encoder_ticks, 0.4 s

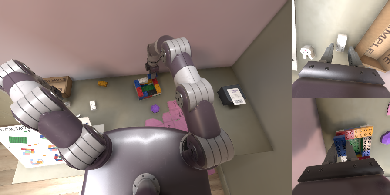R joints -16 68 2 67 0 43 -90, 558 -40 95, 0 0 -100, -96 -29 0, 30. L joints 49 56 25 67 1 32 -119, 372 541 58, 0 0 -100, 94 35 0, 46. Torso joints 789. Base. Head 0 63. Camera 7 2 844, 45 0 -89, 0 -100 0
1861,2820,2070,2813,2050,2536,1019,30,2602,2681,2331,2810,2054,2415,698,46,789,0,0,2048,2047,2764

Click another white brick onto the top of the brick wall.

1862,2844,2075,2800,2050,2521,1017,0,2602,2726,2331,2782,2055,2398,698,46,789,0,0,2048,2047,2764
